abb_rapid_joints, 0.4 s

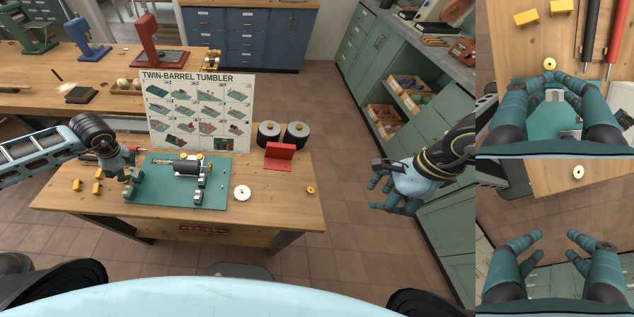R joints 91 96 -87 135 -88 92 -128, 326 -341 175, 0 0 -100, 98 -21 0, 35, tips 19 -26 131, 19 26 131, -19 26 131, -19 -26 131. L joints 52 84 -67 118 -116 82 39, 408 418 79, 10 24 -96, 99 4 12, 0, tips 18 6 130, 19 -8 131, -19 -22 131, -19 22 131. Torso joints 773. Base. Camera 126 5 583, 58 4 -81, 8 -100 0
T_ROB_R: MoveAbsJ [90.6,95.8,-87.4,135.0,-87.8,92.2,-128.4], vmax, fine, tool0;
T_ROB_R: g_MoveTo 35.0;
T_ROB_R: Set_thumb [18.6,-25.5,130.6];
T_ROB_R: Set_index [18.6,25.7,131.0];
T_ROB_R: Set_middle [-18.6,25.7,131.4];
T_ROB_R: Set_ring [-18.6,-26.0,131.4];
T_ROB_L: MoveAbsJ [52.3,84.1,-67.2,117.5,-115.5,81.9,39.3], vmax, fine, tool0;
T_ROB_L: g_MoveTo 0.0;
T_ROB_L: Set_thumb [18.5,5.5,130.5];
T_ROB_L: Set_index [18.6,-7.5,130.7];
T_ROB_L: Set_middle [-18.6,-22.2,131.1];
T_ROB_L: Set_ring [-18.6,22.3,131.1];
Set_torso [772.9];
Set_base [0.0,0.0,0.0];

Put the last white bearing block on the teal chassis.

T_ROB_R: g_MoveTo 34.9;
T_ROB_R: Set_thumb [18.5,-25.5,130.6];
T_ROB_R: Set_index [18.6,25.6,131.0];
T_ROB_R: Set_middle [-18.6,25.5,131.4];
T_ROB_R: Set_ring [-18.6,-26.1,131.3];
T_ROB_L: MoveAbsJ [52.7,79.8,-67.8,116.9,-119.9,88.7,40.6], vmax, fine, tool0;
T_ROB_L: Set_thumb [18.5,4.2,129.9];
T_ROB_L: Set_index [18.6,-4.7,128.7];
T_ROB_L: Set_middle [-18.6,-17.2,129.4];
T_ROB_L: Set_ring [-18.6,17.3,129.4];
Set_base [0.0,0.1,0.0];
